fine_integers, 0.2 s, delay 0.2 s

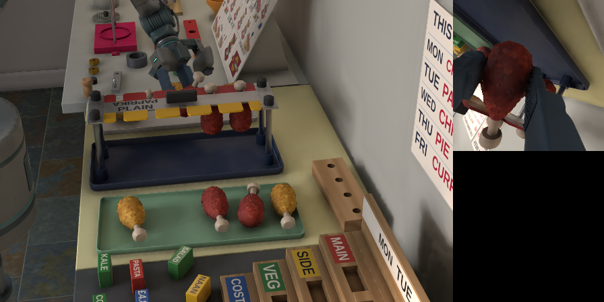R 585 -22 98, 7 -81 -58, 92 27 -27, 51. Camera 77 -1534 912, 31 80 -52, 93 -38 -2
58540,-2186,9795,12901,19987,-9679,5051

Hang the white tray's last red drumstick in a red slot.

56741,-4042,9030,12645,14897,-9876,4496
